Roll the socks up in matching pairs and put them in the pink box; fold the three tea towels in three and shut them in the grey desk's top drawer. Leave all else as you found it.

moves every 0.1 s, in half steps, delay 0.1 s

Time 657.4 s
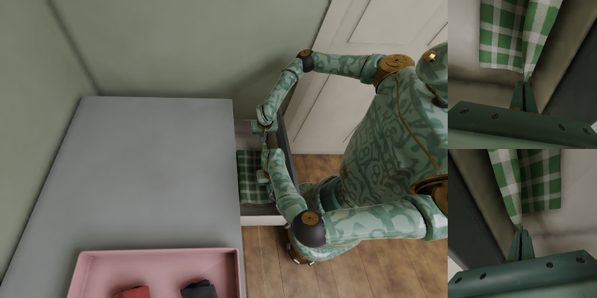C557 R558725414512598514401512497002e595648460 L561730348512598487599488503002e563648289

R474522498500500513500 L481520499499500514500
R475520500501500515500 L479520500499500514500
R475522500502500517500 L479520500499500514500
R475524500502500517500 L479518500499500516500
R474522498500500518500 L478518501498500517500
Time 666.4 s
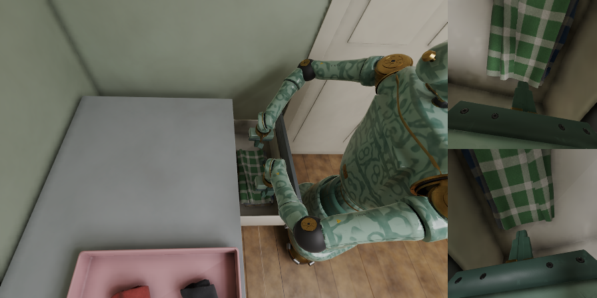C557 R554741414497600507400497497000e600658460 L557741348497600493600503503000e567655287

R490516442493500488500 L494518544508500485500
R485520429492500484500 L492522554509500479500
R486522431492502484500 L494522553510500481500
R490520455494502489500 L495518534508500485500
R493518483 L498516513504500491500
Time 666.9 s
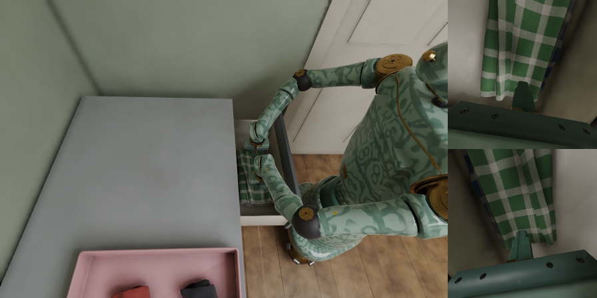C557 R551747399509600501400509498000e593663445 L555746360513599500599487502000e569661298

R493516499 L498516501502500495500
R493516499500500500500 L497518499500500496500
R494516501499500498500 L497516499500500496500
R496516500 L500516500502500495500
R496510500
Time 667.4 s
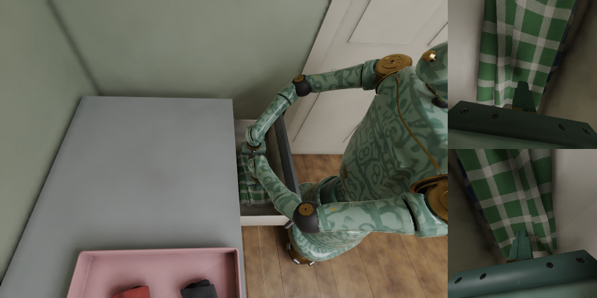C557 R549751399510599500401510498000e593665442 L554751360518598501598482502000e571664301

hold
R500498500 L500498500500500500500
hold
hold
R497504499501500502500 L497504499
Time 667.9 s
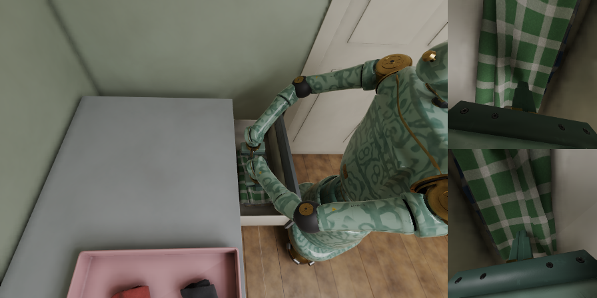C557 R549752398510599500401510498000e593665441 L554751360519598501598481502000e572664301

R494512501500500504500 L496510500
R493516499500498504500 L496512500498500501500
R493512499500498504500 L497512499
R496506500
hold
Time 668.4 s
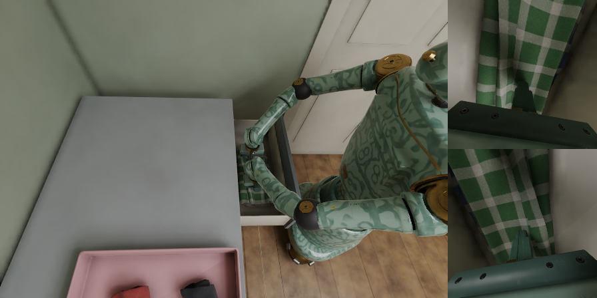C557 R547755398507600500400507497000e593667440 L553754360519598500598481502000e573665303

R500500500 L500498500500500500500
hold
L498500501
R497500499499502503500 L494502501
R492502497500502504500 L491506500501500502500
R490502498500500504500 L488504499500500504500
